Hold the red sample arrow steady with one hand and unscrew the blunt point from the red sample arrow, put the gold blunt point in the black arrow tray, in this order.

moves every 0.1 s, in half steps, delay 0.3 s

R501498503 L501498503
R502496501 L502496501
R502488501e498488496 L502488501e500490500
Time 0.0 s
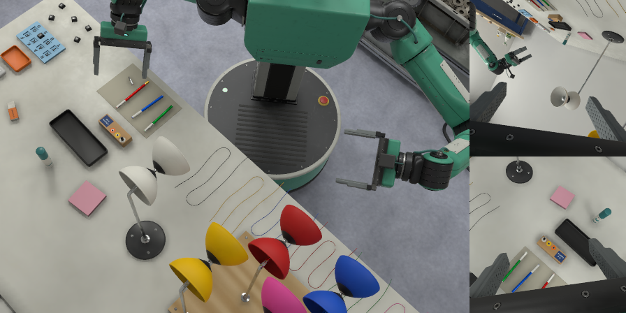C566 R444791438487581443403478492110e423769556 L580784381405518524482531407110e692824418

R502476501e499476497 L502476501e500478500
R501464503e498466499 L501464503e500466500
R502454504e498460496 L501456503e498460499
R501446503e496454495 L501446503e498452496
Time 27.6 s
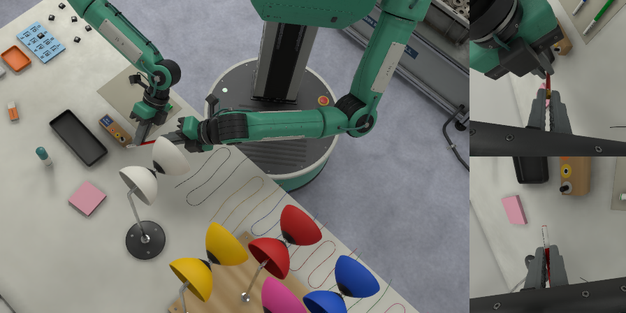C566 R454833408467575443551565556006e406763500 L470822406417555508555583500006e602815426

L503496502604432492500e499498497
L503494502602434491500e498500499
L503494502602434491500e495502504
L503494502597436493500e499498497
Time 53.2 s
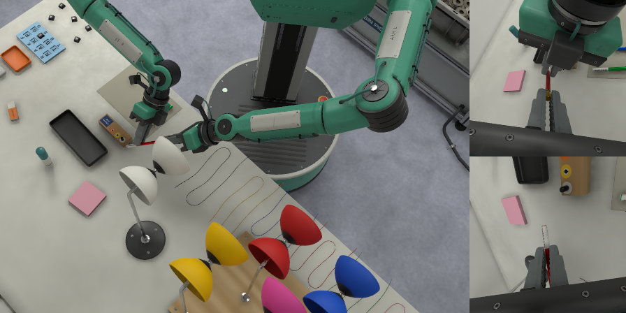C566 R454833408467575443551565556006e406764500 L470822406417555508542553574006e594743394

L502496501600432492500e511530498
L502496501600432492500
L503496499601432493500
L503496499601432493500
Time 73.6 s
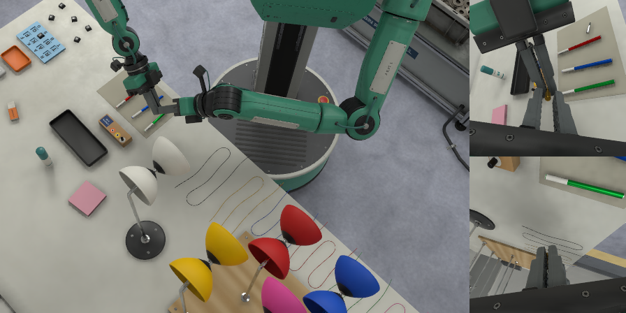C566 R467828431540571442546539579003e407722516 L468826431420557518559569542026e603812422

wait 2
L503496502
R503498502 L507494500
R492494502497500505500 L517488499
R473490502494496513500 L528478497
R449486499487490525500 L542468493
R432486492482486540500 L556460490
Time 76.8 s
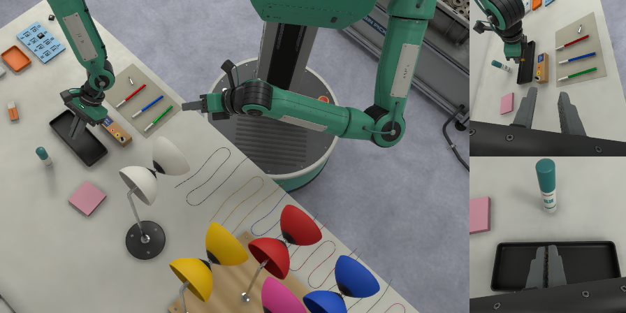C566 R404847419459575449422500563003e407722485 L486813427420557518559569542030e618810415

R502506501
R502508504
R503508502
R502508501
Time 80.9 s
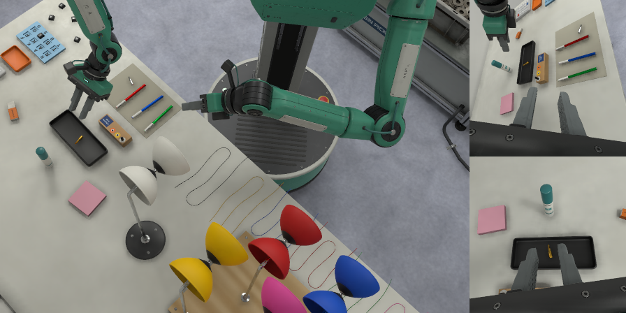C566 R411826427458575449422500563027e415698485 L486813427420557518559569542030e618810415

hold
hold
hold
hold
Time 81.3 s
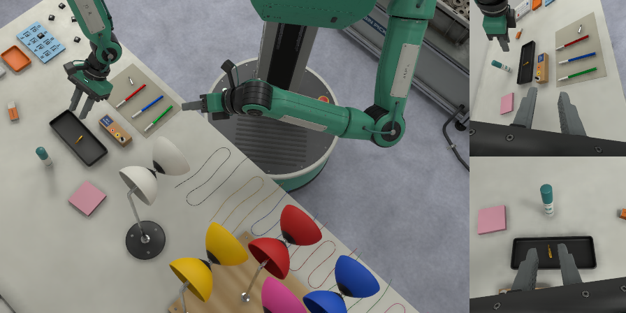C566 R411826427458575449422500563027e415698485 L486813427420557518559569542030e618810415

done
